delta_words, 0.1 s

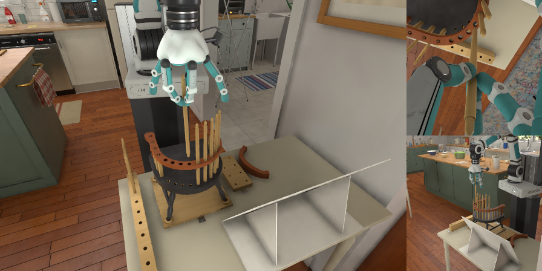R -42 224 465, -2 100 -1, -19 -1 -98, 3, tips 0 -10 145, 89 -29 145, 5 7 145, -6 8 146, -89 -29 145. Base. Camera 662, 0 58 82, 100 0 0

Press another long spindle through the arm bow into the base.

R right 3 down 6 ccw 1 tipright 1 close 2t500518488i500500500m491487490r509484488l500500500 B500500500
